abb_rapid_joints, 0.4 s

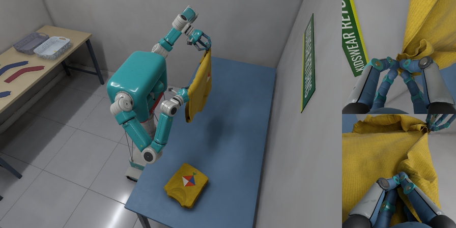R joints 46 31 -7 132 73 -58 55, 400 -58 541, 35 94 0, 69 -26 67, 0, tips 0 -2 124, 6 0 128, 0 10 129, -6 0 128. L joints 131 68 -68 116 -90 94 -58, 406 168 658, 82 0 -57, -41 -70 -58, 5, tips 0 10 119, 6 0 119, 0 -9 119, -7 0 119. Torso joints 538. Base. Camera 658 -967 1383, -27 60 -75, 93 37 -4
T_ROB_R: MoveAbsJ [45.6,31.2,-7.4,131.6,73.1,-58.4,55.4], vmax, fine, tool0;
T_ROB_R: g_MoveTo 0.0;
T_ROB_R: Set_thumb [0.0,-1.9,123.6];
T_ROB_R: Set_index [6.3,0.0,127.9];
T_ROB_R: Set_middle [0.0,9.7,129.0];
T_ROB_R: Set_ring [-5.7,0.0,127.6];
T_ROB_L: MoveAbsJ [131.0,68.1,-68.5,116.4,-90.4,93.8,-57.6], vmax, fine, tool0;
T_ROB_L: g_MoveTo 5.0;
T_ROB_L: Set_thumb [0.0,9.6,119.0];
T_ROB_L: Set_index [6.4,0.0,118.6];
T_ROB_L: Set_middle [0.0,-8.8,118.7];
T_ROB_L: Set_ring [-7.4,0.0,119.1];
Set_torso [537.9];
Set_base [0.0,0.0,0.0];

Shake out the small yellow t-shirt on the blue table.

T_ROB_R: MoveAbsJ [46.3,30.9,-7.1,132.0,71.8,-60.5,62.9], vmax, fine, tool0;
T_ROB_R: Set_thumb [0.0,27.9,96.6];
T_ROB_R: Set_index [-45.3,0.0,76.2];
T_ROB_R: Set_middle [0.0,-45.7,75.8];
T_ROB_R: Set_ring [45.3,0.0,75.8];
T_ROB_L: MoveAbsJ [131.0,67.9,-68.5,116.3,-90.2,94.1,-57.8], vmax, fine, tool0;
T_ROB_L: g_MoveTo 0.0;
T_ROB_L: Set_thumb [0.0,-11.0,103.1];
T_ROB_L: Set_index [-22.2,0.0,91.7];
T_ROB_L: Set_middle [0.0,21.2,92.4];
T_ROB_L: Set_ring [22.8,0.0,90.4];
Set_base [0.1,0.0,0.0];
